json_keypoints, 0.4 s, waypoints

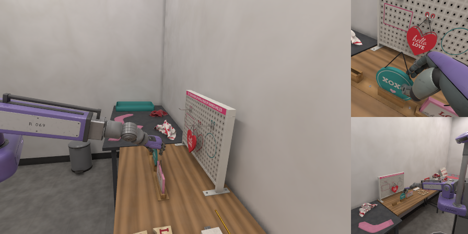R 690 -83 128, 26 37 -89, 95 -27 17, 26, tips 16 34 123, 21 74 122, 4 77 124, -13 68 119, -27 70 108. Base. Camera 276 -807 567, 57 77 -29, 81 -58 6
{"arm": {"points": [658.9, -127.0, 234.9, 668.4, -76.5, 124.0, 712.3, -89.1, 131.7], "thumb": [15.6, 34.3, 122.6], "index": [20.6, 74.2, 122.5], "middle": [4.0, 77.1, 124.4], "ring": [-12.9, 68.2, 119.3], "little": [-27.4, 69.6, 107.5]}, "base": [0.0, 0.0, 0.000]}

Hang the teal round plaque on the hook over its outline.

{"arm": {"points": [662.4, -116.5, 212.3, 672.0, -66.2, 101.4, 715.6, -78.6, 109.0], "thumb": [15.5, 34.5, 122.5], "index": [20.6, 74.3, 122.5], "little": [-27.5, 69.0, 107.5]}}
